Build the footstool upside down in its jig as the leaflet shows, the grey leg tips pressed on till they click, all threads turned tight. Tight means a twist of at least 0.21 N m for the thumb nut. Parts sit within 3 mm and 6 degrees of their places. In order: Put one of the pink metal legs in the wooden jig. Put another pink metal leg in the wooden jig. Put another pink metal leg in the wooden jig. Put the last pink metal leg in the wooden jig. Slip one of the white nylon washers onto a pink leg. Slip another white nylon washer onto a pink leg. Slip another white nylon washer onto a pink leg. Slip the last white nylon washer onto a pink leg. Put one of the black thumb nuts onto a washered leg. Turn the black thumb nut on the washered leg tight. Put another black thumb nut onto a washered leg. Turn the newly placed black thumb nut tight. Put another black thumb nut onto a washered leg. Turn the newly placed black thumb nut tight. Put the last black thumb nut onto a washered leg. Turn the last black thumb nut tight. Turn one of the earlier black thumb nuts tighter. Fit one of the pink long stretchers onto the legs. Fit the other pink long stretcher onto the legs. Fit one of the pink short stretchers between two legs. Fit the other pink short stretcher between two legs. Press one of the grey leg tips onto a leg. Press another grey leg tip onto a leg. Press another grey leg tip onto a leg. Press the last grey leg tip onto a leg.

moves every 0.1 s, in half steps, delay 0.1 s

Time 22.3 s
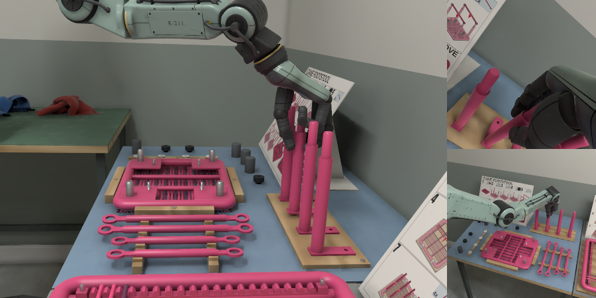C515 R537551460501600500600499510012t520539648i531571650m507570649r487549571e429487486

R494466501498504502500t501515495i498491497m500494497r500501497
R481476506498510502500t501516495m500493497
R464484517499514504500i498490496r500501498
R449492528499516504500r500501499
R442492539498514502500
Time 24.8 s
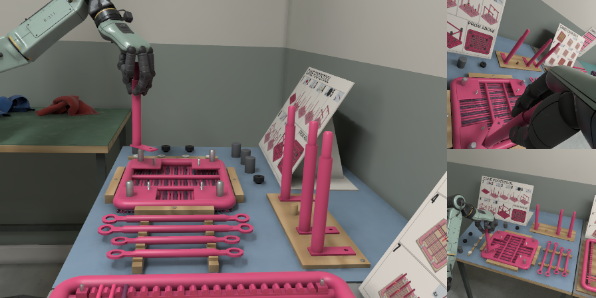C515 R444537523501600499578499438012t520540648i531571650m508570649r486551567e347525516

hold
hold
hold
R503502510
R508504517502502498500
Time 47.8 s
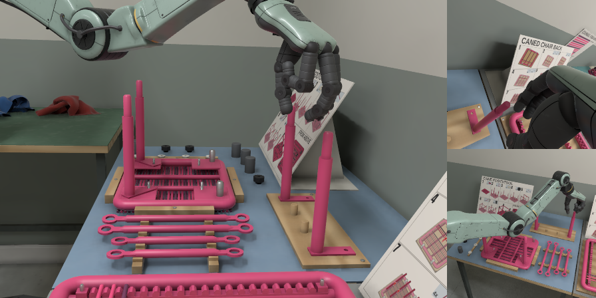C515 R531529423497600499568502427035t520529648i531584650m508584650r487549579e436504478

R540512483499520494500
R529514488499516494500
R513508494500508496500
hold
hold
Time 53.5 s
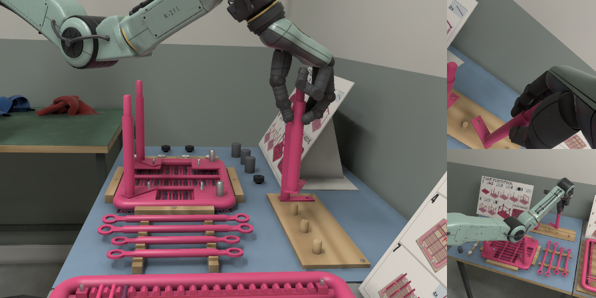C515 R532534444501600500599499513011t520539648i531571650m507569649r487551567e432508475

R495496511500484500500
hold
R500500500502500502500
Rt502516495i497490497m501493497
hold
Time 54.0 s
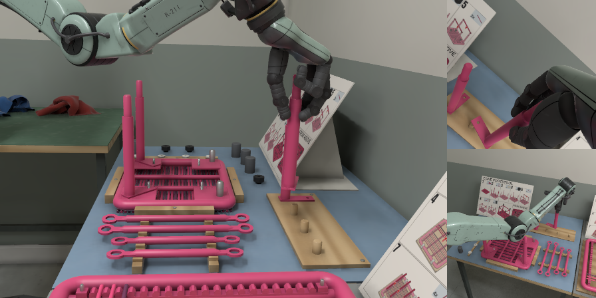C515 R531534446500600501597500523011t520539648i531571650m507569649r487551567e433507474

B499500500
B491500500
B478500500
B466500500
B460500500
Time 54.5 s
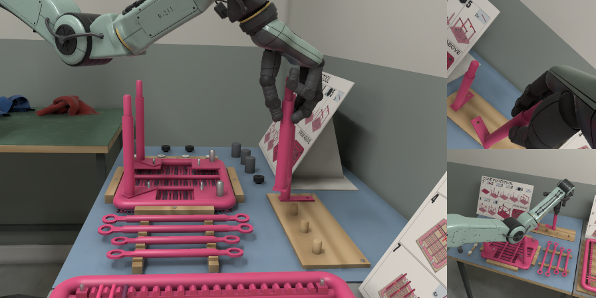C515 R526535447499600501597500522012t520539648i531572650m508569650r487551567e428507474

B463500500
B474500500
R508506499500500500500 B489500500
hold
hold
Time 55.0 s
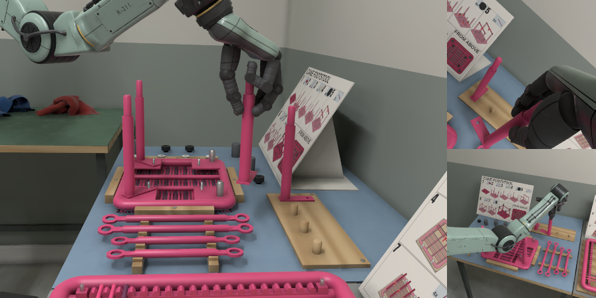C515 R511533449501600501597499522012t520539648i531572650m508569650r487551567e413507477

hold
hold
hold
hold
hold
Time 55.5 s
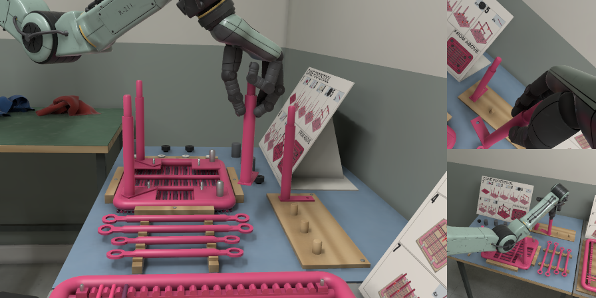C515 R511534449501600501597499522012t520539648i531572650m508569650r487551567e413507477

R497498510500488500500
R491496521500474500500
R489496526500466500500
R489498528500464500500
R489498528500464500500
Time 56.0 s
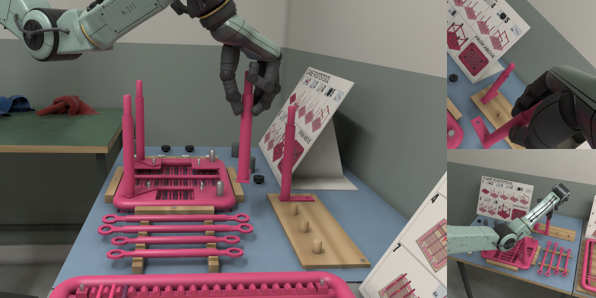C515 R510534454500600500591500541012t520539648i531572650m508569650r487551567e414505477

R489498528500466500500
R490498530500466502500
R488498530500464502500
R489500528500464500500
R489500528502466500500
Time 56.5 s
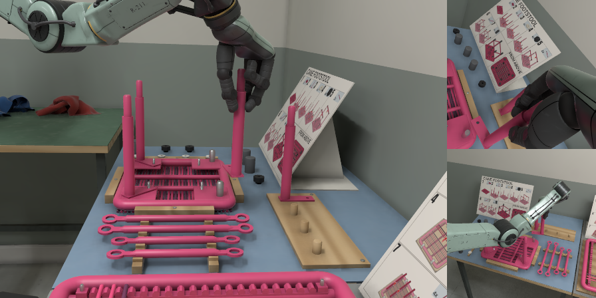C515 R507533462500600499572500570012t520539648i531572650m508569650r487551567e416501477

R490500530502466502500
R490500530500464502500
R489502528500464500500
R489504528500464500500
R489506526500464500500
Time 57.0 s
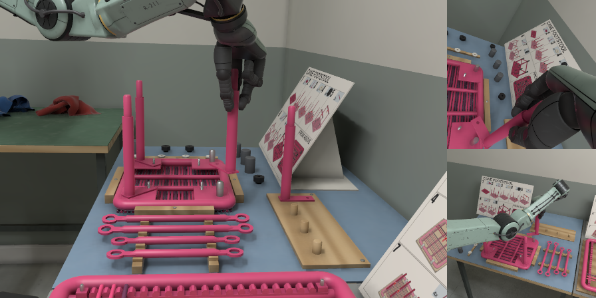C515 R504534469500600500544500590012t520539648i531572650m508569650r487551567e420495478

R491508523500466502500
R494512519500468502500
R496516513500472500500
R497510506500484500500
hold
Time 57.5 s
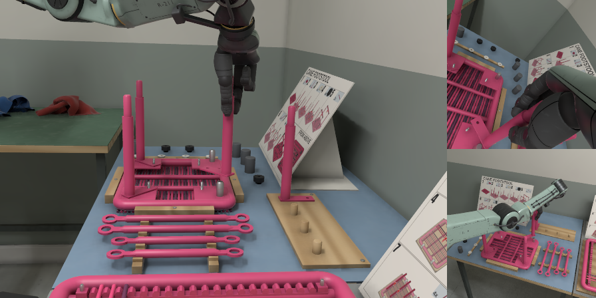C515 R502538474500600500516500599012t520539648i531572650m508569650r487551567e424486480

hold
hold
hold
R493502493502504500500
R486504484502506500500
R485504480502506500500
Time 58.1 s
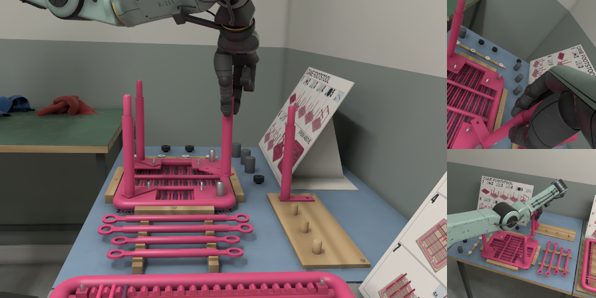C515 R502538474500600500517500599012t520539648i531572650m508569650r487551567e424486479

R488502483502506500500
R493502493
hold
R500498500
hold
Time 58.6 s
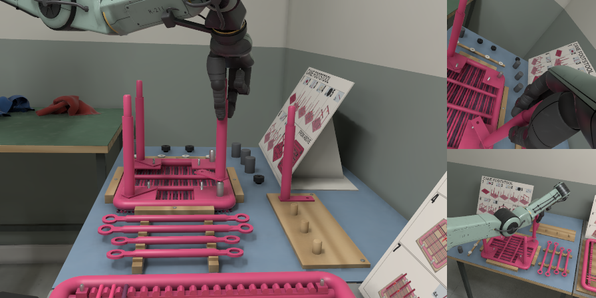C515 R499539471500600502521499598012t520539648i531572650m508569650r487551567e422490477

hold
hold
R500504500
R500510500502500500500
R500512500
R500512500
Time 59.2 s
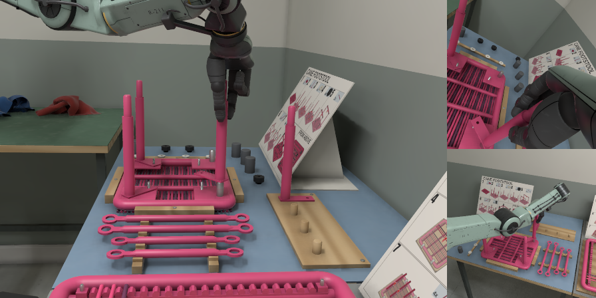C515 R499540471500600502521498598012t520539648i531572650m508569650r487551567e422490477

R500516500m499494498
R500518500
R500516500
R500516500
R500518500
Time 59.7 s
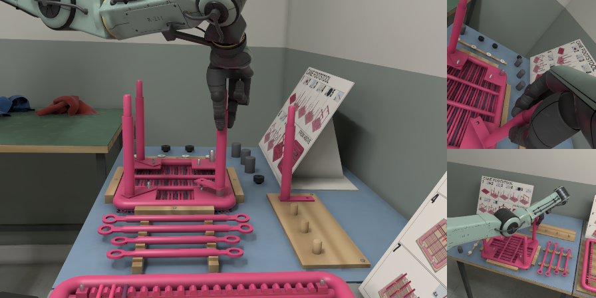C515 R499545471500600502521498598012t520539648i530572650m507569650r487551567e421490477

R498520500
hold
R500502500
hold
hold
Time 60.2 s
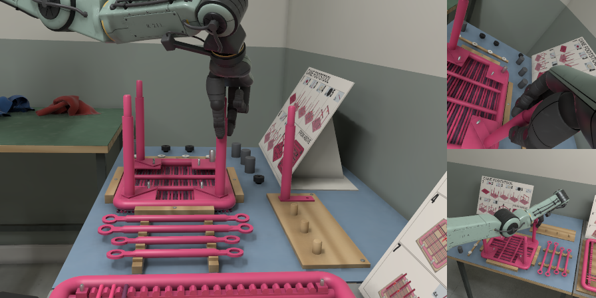C515 R499549471500600502521498598012t520539648i530572650m507569650r487551567e421491477

R500500502t500508498i499495498m500497499
Rt500501500i500499500m500499500
Rt500499500i500501500m500501500
hold
Rt500499500i500501500m500502500
Ri500501500
Rt500495500i500505500m500506500r500500501
Rt500491499i500509499m500513499r500498506
Rt500491500m500511500
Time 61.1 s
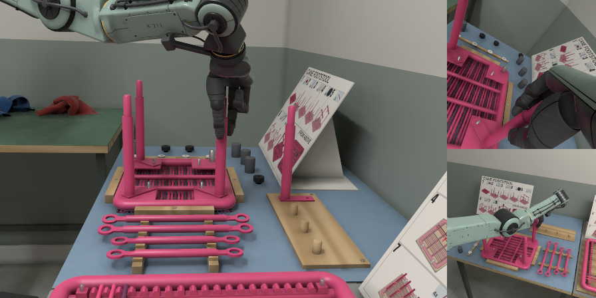C515 R499549471500600502521498598018t520536649i531575650m507572650r487551567e421491477

Rt500495500i500505500m501507500r500499506
Rt499500500r500499507
Rr500499506
hold
Rr500500502
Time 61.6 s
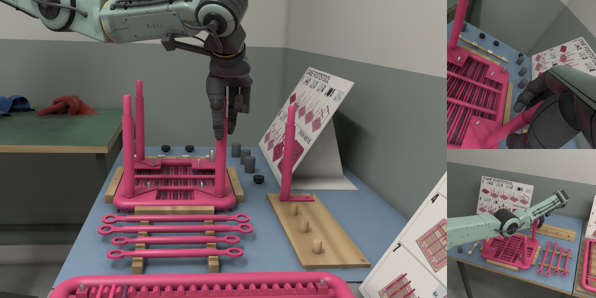C515 R499549471500600502521498598034t519529648i531583650m508583650r487549578e421491477

hold
hold
R500482500
R500460500
R500444500
R500434500t500499501i500501500m500501500
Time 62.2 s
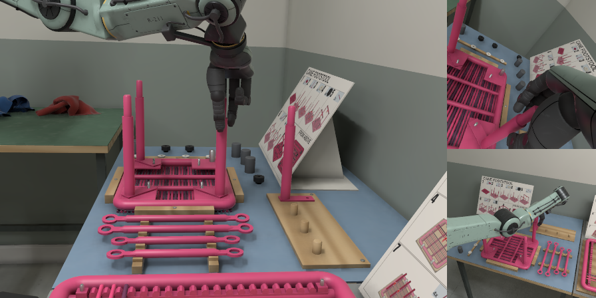C515 R499543471500600502521498598034t519530648i531583650m508583650r487548580e421491477

R502426502498500502500
R509426505498500500500t500499500
R524450517497500494500
R538478530497502488500
R538502530496502486500
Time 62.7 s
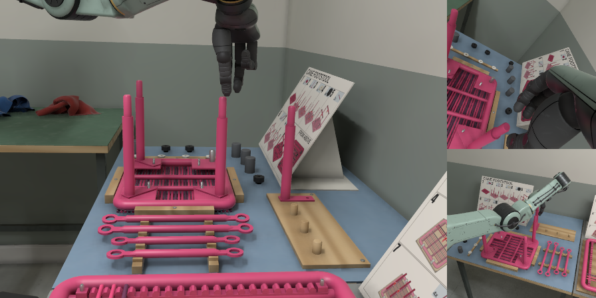C515 R503526473503600500521499598036t519528648i531584650m508584650r487548580e424485478

R529514521499502488500
R513510510499502492500
R502502504
R500500500
hold
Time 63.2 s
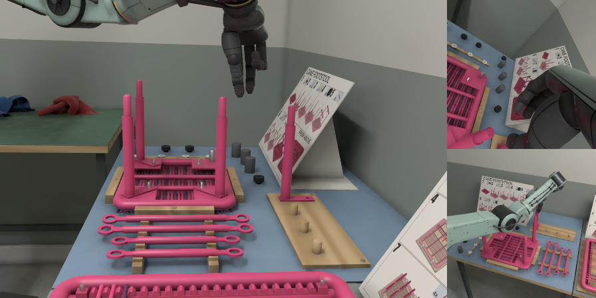C515 R508528477511599498522499597036t519528648i531584650m508584650r487549580e424489481

hold
B501500500
B509500500
B522500500
B534500500
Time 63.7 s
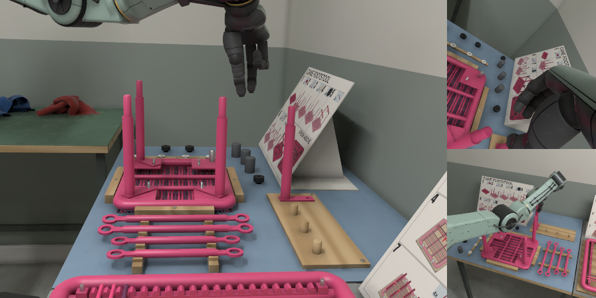C515 R510527476511599498522499597036t519528648i531584650m508584650r487549580e425489481

B539500500
B536500500
B526500500
hold
hold
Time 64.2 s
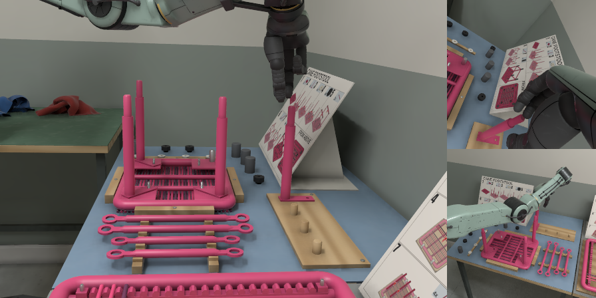C515 R529529473510600499522499597036t519528648i531584650m508584650r487549580e443489478

hold
hold
hold
R515502508500500496500
R522498517497502492500
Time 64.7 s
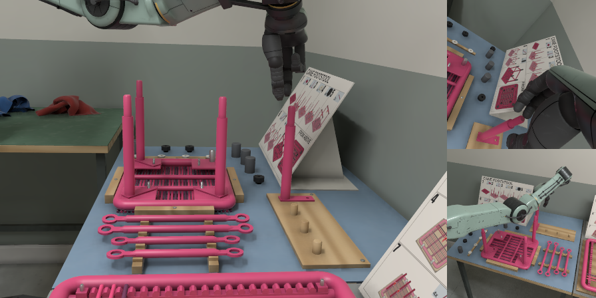C515 R528528473511599498522499597036t519528648i531584650m508584650r487549580e443489478

R529502527497504490500
R536510528497504490500
R533516522497502492500
R524514513497500494500
R511508505498500496500
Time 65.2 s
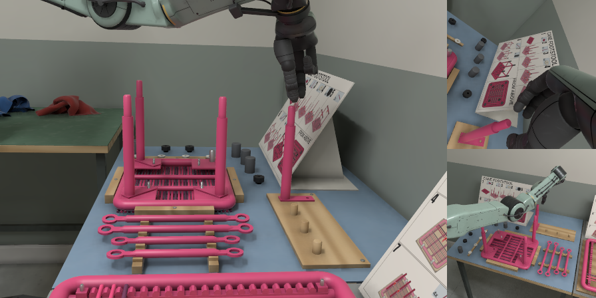C515 R537530480518598496525500597036t519528648i531584650m508584650r487549580e445489482

hold
hold
hold
R494518503500500498500
R488536503
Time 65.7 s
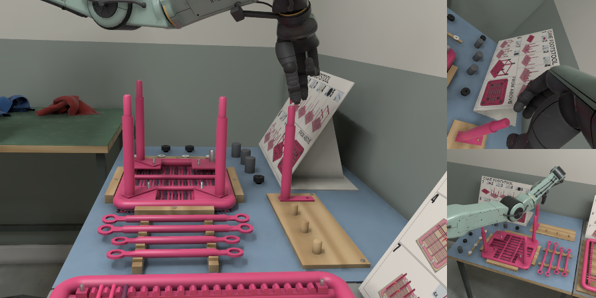C515 R537531480520598495525500597036t519528648i531584650m508584650r487549580e445489483

R488550503
R492556501502500498500
R494566501
R498566500500500500500
R500554500
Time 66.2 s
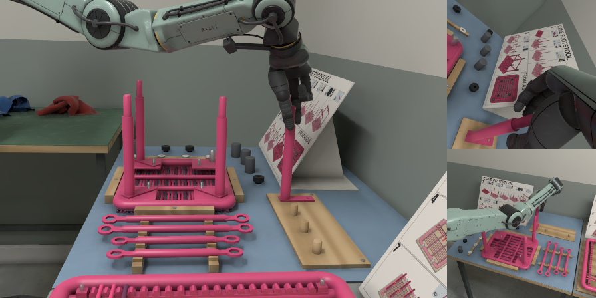C515 R535547481521598495525499597036t519528648i531584650m508584650r487549580e441499484

R500538500
R498518500
hold
R500500500
Rt500501500i500498500m500498500
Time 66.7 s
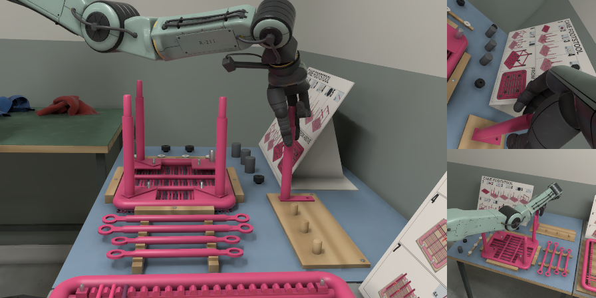C515 R535554481521598495525500597036t519528648i531584650m508584650r487549580e441501484

Rt500504500i500494500m500494500
hold
Rt500504500i500494500m500494500
Rt500504501i500494500m500494500
Ri500494500m500494500
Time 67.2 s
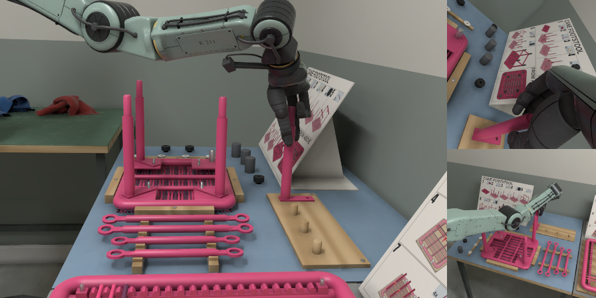C515 R535554481521598495525500597025t519533648i531577650m508577650r487549580e441501484

Rt500504500i500494500m500494500
Rt500506500i500494500m500494500
Rt500507500i500494500m500494500
Rt500504499i500498499m500498499
Rt501511497i499496498m499496497r500500498
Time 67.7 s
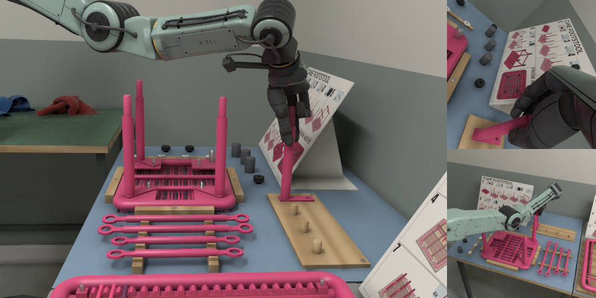C515 R535553481521598495525500597015t519536650i531570651m509570651r487549580e441501484

Rt502517494i498493497m499493496r500500496
Rt502519494i498491497m499491496
Rt502519494i498490497m500490496r500500496
Rr500500497
Rr500500497
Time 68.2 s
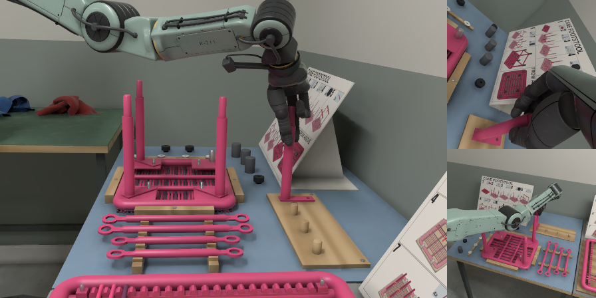C515 R535554481521598495525500597012t520538649i531570650m508570650r487549575e441501484

Rr500501497
R500496500
R500480500i498490496r500501497
R500462500500502500500
R498454502500508500500r500501497
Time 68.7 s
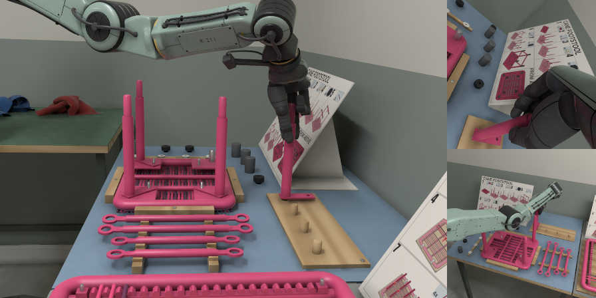C515 R535551481521598495525500597012t520538649i531569650m509570650r487550571e441500484

R495454507500516500500
R490468513500524500500
R486482520500532500500i498490497r500501499
R483496524500534500500
R481502527500536500500
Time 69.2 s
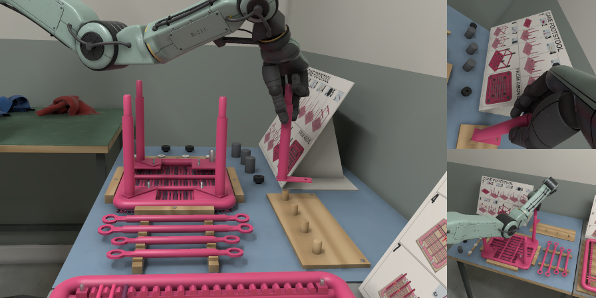C515 R533542484519598491545500589012t520538649i531569650m509570650r487551568e437510487

R481506527500536500500
R481508529500536500500
R479510529500534500500
R479512529500534500500
R479512529500536500500
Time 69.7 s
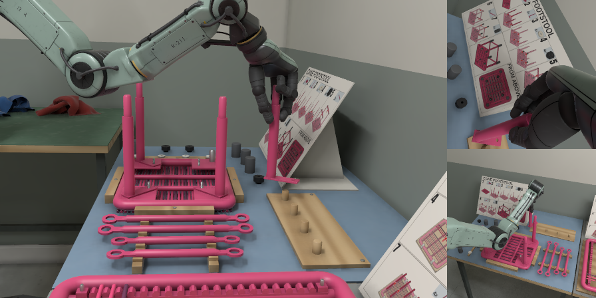C515 R527545491515598485573499569012t520538649i532569650m509570650r487551568e427526496

R479514529500536500500
R479514529500534500500
R481514527500534500500
R483514524498532502500
R486512520498526502500
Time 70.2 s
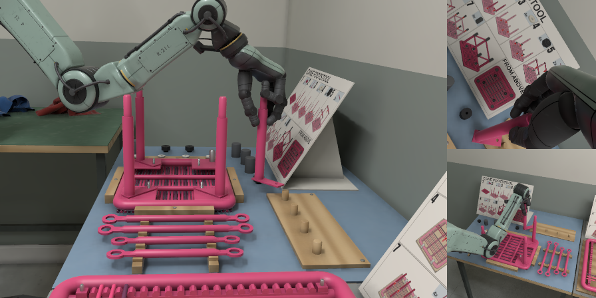C515 R521549498509598481591499541012t520538649i532569650m509570650r487551568e419536505

R491508511500516500500
hold
hold
R500498500
hold
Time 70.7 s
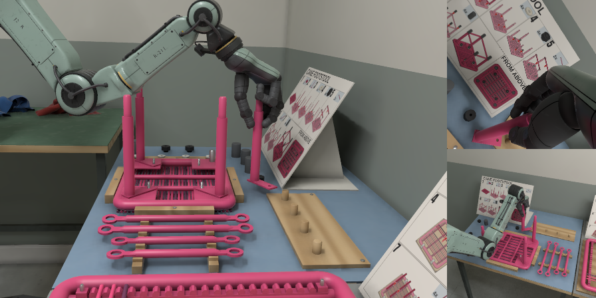C515 R519550500507598480595499531012t520538649i532569650m509570650r487551568e416538509

R500492502e500492500
R500480500e500482500
R500468500e500470500
R500458500e502462500
R500448500e504456500
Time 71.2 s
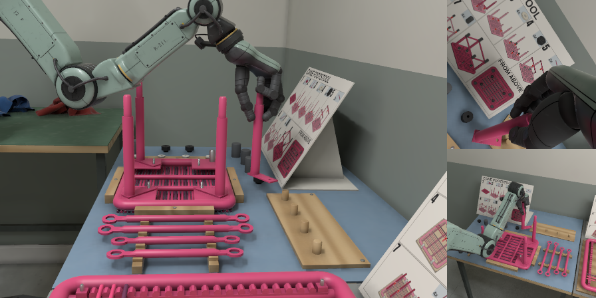C515 R520545500507598480595499531012t520538649i532569650m509570650r487551568e416535509

R498450500e504456500
R498456500e500458500
R500460500e500460500
R500460500e500460500
R500458500e500460500
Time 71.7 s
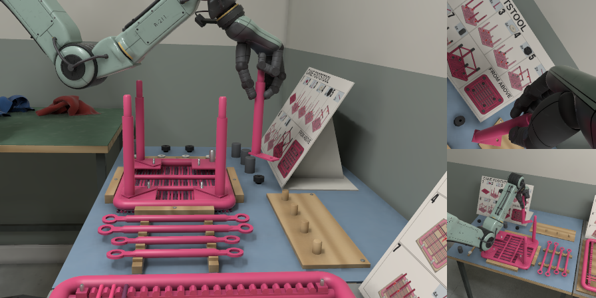C515 R520532500507598480595499531012t520538649i532569650m509570650r487551568e417523508

R500458500e500460500
R500462500e498462500
R498462500e498462500
R498460500e500460500
R500458500e500460500
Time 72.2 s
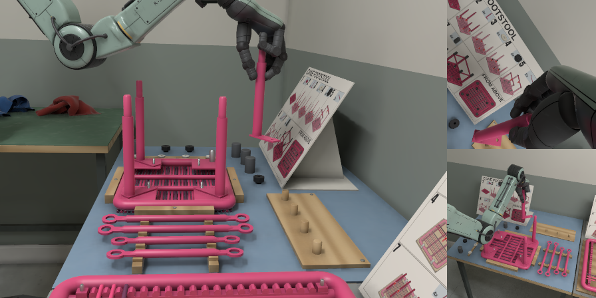C515 R519521500507598480595499531012t520538649i532569650m509570650r487551568e417512508

R500458500e500460500
R500460500e500460500
R500464500e498462500
R500474500e494466501
R500486500e494480501
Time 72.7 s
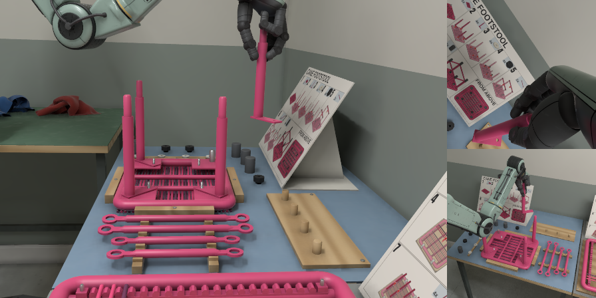C515 R520511500507598480595499531012t520538649i532569650m509570650r487551568e417501508

hold
hold
hold
hold
R498498502500502500500
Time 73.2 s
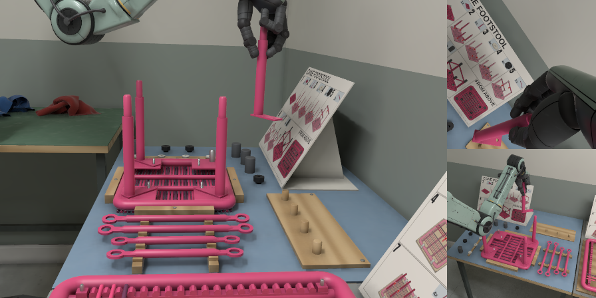C515 R520510500507598480595499531012t520538649i532569650m509570650r487551568e416498509

R491506511500512500500
R483514522500526500500
R480518531498534500500
R478520533498534500500
R478520533500536500500
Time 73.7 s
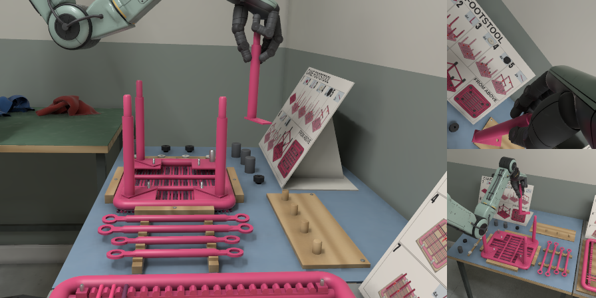C515 R516513505503598479599500512012t520538649i532569650m509570650r487551568e413501513

R478522531500536500500
R480522531500536500500
R478522531500536502500
R478522533498536502500
R478524533498536500500t503518495i497489496
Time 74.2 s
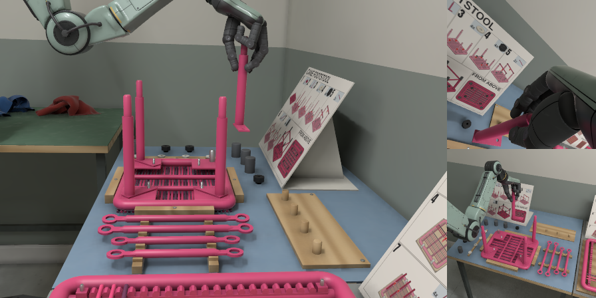C515 R509520514495598480597500477012t520538649i532569650m509570650r487551568e407505521

R478524531500536500500
R477524529500536502500
R479522529500536502500
R482522530500536500500
R480524531498536500500
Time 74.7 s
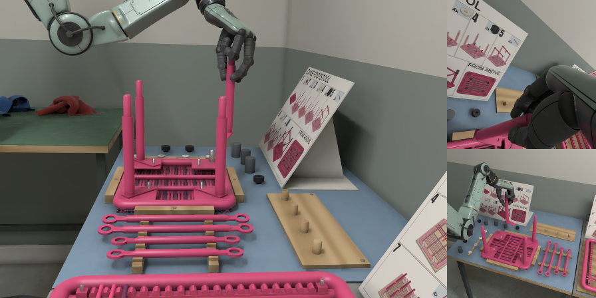C515 R503527522489598483583500445012t520538649i531569650m509570650r487551568e405506528

R479526529498536502500
R481528527500536502500
R483528524500536500500
R486528518500532500500
R489526511500526500500
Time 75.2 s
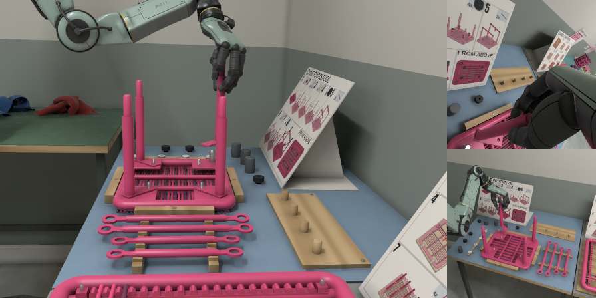C515 R497535530484598487560500420012t520538649i531569650m509570650r487551568e407504534

R495516505500516500500
R498504502
hold
hold
R493502505
R487504510502498500500
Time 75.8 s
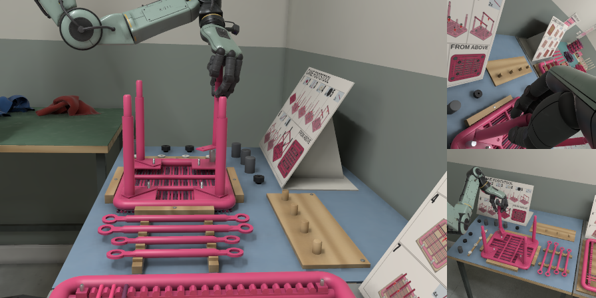C515 R496538531482598489551500414012t520538649i531569650m509570650r487551568e408503535

R483506512504498498500
R485506510502498498500
R491502505
hold
hold
